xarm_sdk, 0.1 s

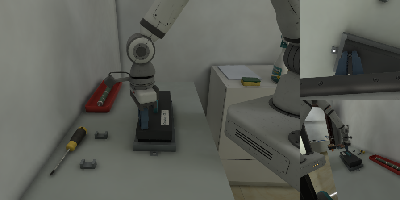R 203 467 81, 0 0 -100, 100 -8 0, 8. Base. Camera -323 661 422, 84 -35 -43, -39 -92 -2
arm.set_servo_cartesian([203.1, 466.8, 80.5, -179.8, 0.0, 85.3])
arm.set_gripper_position(61)
base.move(0.0, 0.0, 0.0)

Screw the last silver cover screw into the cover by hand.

arm.set_servo_cartesian([203.2, 466.9, 80.3, -179.8, 0.0, 84.9])
arm.set_gripper_position(0)
